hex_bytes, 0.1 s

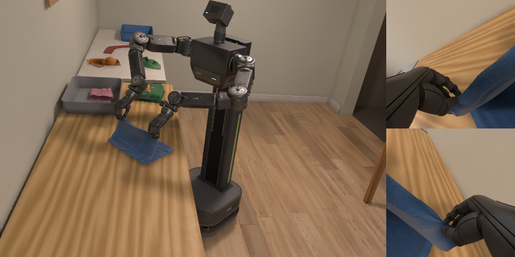R -281 838 1682, -8 99 -9, -66 -12 -74, 1, tips 15 37 102, 20 52 106, 3 51 105, -11 44 102, -23 46 92. L -106 838 1525, -8 99 -9, 66 12 74, 0, tips 15 -39 102, 24 -47 105, 3 -49 105, -10 -43 102, -23 -44 92. Base. Camera 964, 4 46 89, 100 -10 0

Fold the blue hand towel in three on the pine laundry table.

7F77A97FF800800800FFF8008008008008008008008008008008008008008008007F985F80A800800800FFF800800800800800800800800800800800800800800800800800800
